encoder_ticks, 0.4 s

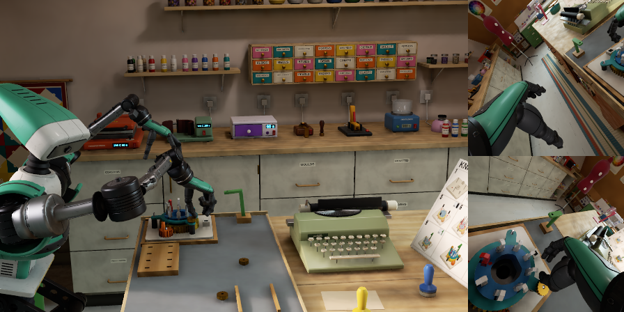R joints 116 16 -90 93 75 -68 51, 543 102 87, 0 0 -100, 86 51 0, 27, tips 12 30 123, 23 71 125, 6 72 125, -10 41 65, -22 39 59. L joints 113 99 -63 115 94 -89 17, 419 431 200, 0 -1 -100, -100 0 0, 96, tips 15 12 123, 21 -106 124, 4 -106 125, -13 -107 122, -28 -104 102. Torso joints 166. Base. Camera 527 -1713 701, 7 97 -23, 100 -8 -2
3369,2236,1019,3102,2901,1278,2627,27,12,30,123,23,71,125,6,72,125,-10,41,65,-22,39,59,3333,3174,1334,3354,3121,1039,2242,96,15,12,123,21,-106,124,4,-106,125,-13,-107,122,-28,-104,102,166,0,0,2048

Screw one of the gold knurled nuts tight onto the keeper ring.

3335,2296,1072,3120,2995,1317,2376,45,17,13,124,23,72,125,6,72,125,-10,41,66,-21,39,60,3332,3172,1334,3354,3120,1039,2243,96,15,12,123,21,-106,124,4,-106,125,-13,-107,122,-28,-104,102,166,0,0,2048
